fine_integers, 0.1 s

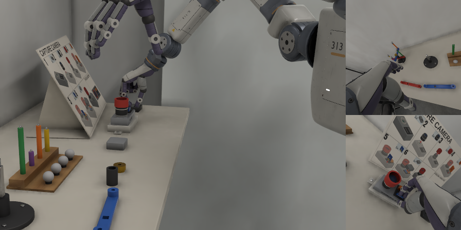R 353 -684 74, 1 -1 -100, 84 -54 1, 10, tips 15 33 124, 23 58 124, 6 60 125, -10 40 66, -22 39 59. L 623 -35 346, 0 0 -100, -100 0 0, 96, tips 15 12 123, 21 -106 124, 4 -106 125, -13 -107 122, -28 -104 102. Camera 889 675 447, -43 -86 -27, -90 44 4
35312,-68359,7430,27456,15020,53,1030,1511,3348,12413,2308,5773,12440,583,5982,12455,-977,4004,6580,-2163,3934,5947,62302,-3546,34644,22216,-22203,25,9600,1505,1198,12309,2111,-10565,12424,396,-10618,12530,-1256,-10691,12154,-2816,-10436,10223

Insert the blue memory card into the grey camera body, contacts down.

35184,-68379,6537,27539,15100,-32,1480,1482,3278,12408,2422,6463,12676,681,6204,12586,-980,3992,6576,-2098,3941,5877,62384,-3756,34597,22225,-22204,-4,9600,1504,1197,12309,2112,-10564,12424,396,-10618,12530,-1257,-10691,12154,-2817,-10436,10223
